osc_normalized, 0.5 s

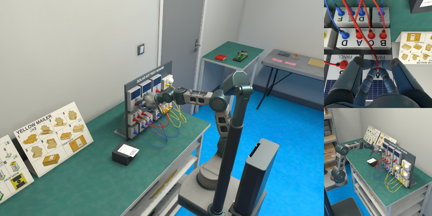R 640 -83 301, 83 2 -56, 38 72 58, 11, tips 0 -14 156, 13 0 159, 0 16 158, -16 0 158. Base. Camera -319 1044 1214, 49 -69 -53, -80 -60 4

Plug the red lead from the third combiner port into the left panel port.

[0.026, 0.002, 0.007, 0.000, 0.000, 0.000, 1.00, 0.000, 0.000, 0.000, 0.000, 0.000, 0.000, 0.000, 0.000, 0.000, 0.000, 0.000, 0.000, 0.000, 0.000, 0.000]
